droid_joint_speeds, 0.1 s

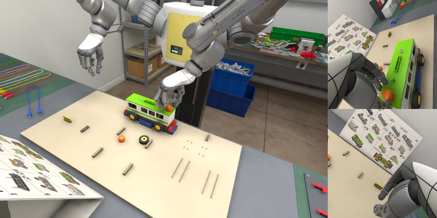R joints 117 88 -112 136 -113 58 -101, 471 -263 185, 0 0 -100, 100 0 0, 3, tips 16 37 134, 17 65 135, 7 47 80, -11 44 71. L joints 128 53 -127 132 -130 23 -96, 452 81 136, 0 0 -100, -67 74 -1, 33, tips 15 -26 134, 26 -75 135, 7 -75 135, -11 -43 71. Torso joints 650. Base. Camera 943 293 505, -73 -35 -59, -47 88 6

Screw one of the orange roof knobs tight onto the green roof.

[0.00, 0.01, 0.00, -0.01, 0.01, -0.01, -0.02, 0.97, 0.000, 0.000, 0.000, 0.000, 0.000, 0.000, 0.000, 0.000, 0.000, 0.000, 0.000, 0.000, -0.16, -0.24, 0.64, 0.22, 0.34, 1.67, 1.56, 0.69, 0.000, 0.000, 0.000, 0.000, 0.000, 0.000, 0.000, 0.000, 0.000, 0.000, 0.000, 0.000, -0.003, 0.000, 0.000, 0.00]
